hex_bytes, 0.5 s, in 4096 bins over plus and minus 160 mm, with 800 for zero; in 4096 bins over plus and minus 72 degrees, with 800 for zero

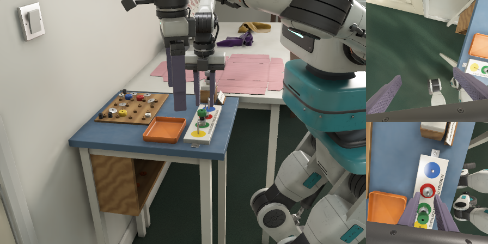R 51 489 1120, 0 100 0, 98 0 -18, 34. L -27 304 754, 0 100 0, -12 0 99, 128. Base. Camera 561, -2 45 89, 100 4 0

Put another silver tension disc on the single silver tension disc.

83B33B77B81A8D6690BB8800800800800800800000800800800
